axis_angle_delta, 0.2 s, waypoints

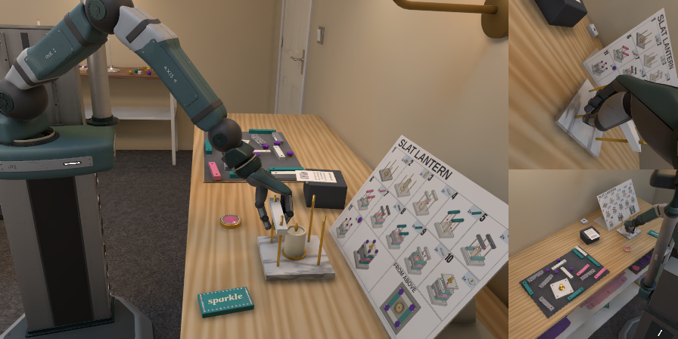R 402 551 65, 28 -5 -96, 20 98 1, 3, tips 15 36 124, 21 54 125, 4 55 125. Base. Camera 1156 249 545, -87 29 -39, 29 95 5

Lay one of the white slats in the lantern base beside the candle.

position: 0.0 0.0 -0.5; rotation: 0.74 0.28 0.61 0.2; gripper: 0.1; thumb: 0.0 0.2 0.0; index: 0.0 -0.3 0.0; middle: 0.1 -0.2 -0.1
